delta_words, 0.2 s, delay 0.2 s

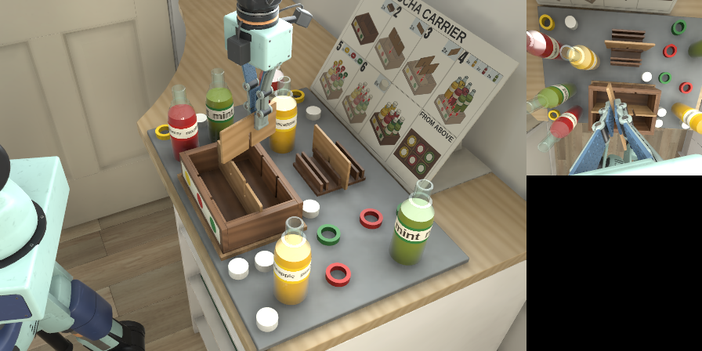R -8 561 758, 0 100 1, 70 1 -71, 4. Base. Camera 738, 0 68 73, 100 0 0

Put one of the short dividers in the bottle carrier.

R left 31 down 14 near 12 cw 19 close 4 B500500500
